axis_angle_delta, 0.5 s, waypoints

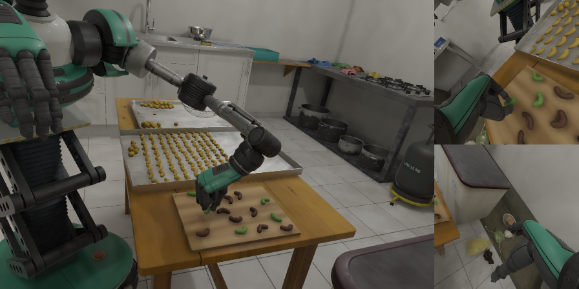R 488 -167 337, 0 0 -100, 100 0 0, 96, tips 15 -12 123, 21 106 124, 4 106 125, -13 107 122, -28 104 102. L 549 179 45, 0 1 -100, 70 71 1, 0, tips 15 -35 125, 17 -56 126, 6 -44 66, -10 -41 60, -22 -41 54. Base. Camera 903 -307 490, -54 74 -41, 76 63 13

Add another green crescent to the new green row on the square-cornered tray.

right position: 0.0 0.0 0.0; rotation: -0.32 0.94 -0.15 0.2
left position: -3.5 7.4 2.1; rotation: 0.26 0.16 0.95 0.3; gripper: 0.0; thumb: 0.0 -0.6 -0.2; index: 0.0 0.7 -0.2; middle: 0.0 0.0 0.0; ring: 0.0 0.1 0.1; little: 0.0 0.0 0.0
base: 0.0 0.0 -0.1
